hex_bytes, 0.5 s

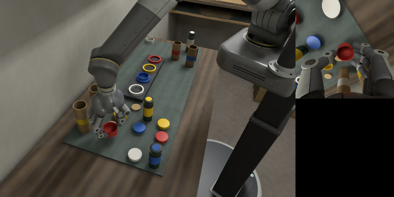R -112 639 549, 0 100 0, -88 0 -48, 52, tips 0 -37 175, 30 31 177, 0 39 178, -30 31 177. Base. Camera 720, 3 67 74, 100 -5 0

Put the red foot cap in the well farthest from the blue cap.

51B3B85387ED7FEB13C15800800800800800800800800800800800800800800800
